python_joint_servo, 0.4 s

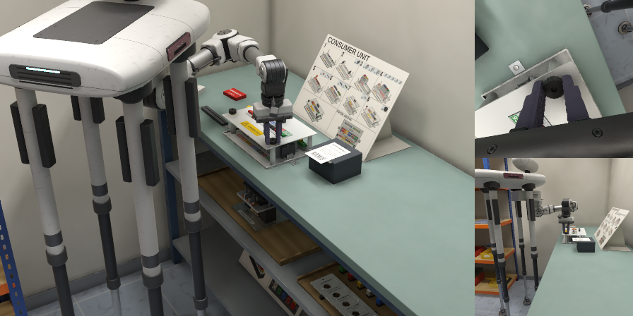R joints 12 94 79 131 80 95 3, 316 -350 91, 0 0 -100, -55 84 0, 23. Torso joints 613. Base. Camera -1425 -893 1077, 81 31 -50, 34 -94 -3
arm.servo_j([0.209, 1.639, 1.384, 2.279, 1.396, 1.663, 0.057])
arm.gripper.move(0.023)
torso.move(0.613)
base.move(0.000, 0.000, 0.000)

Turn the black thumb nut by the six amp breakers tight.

arm.servo_j([0.210, 1.608, 1.372, 2.279, 1.410, 1.693, 0.987])
arm.gripper.move(0.014)
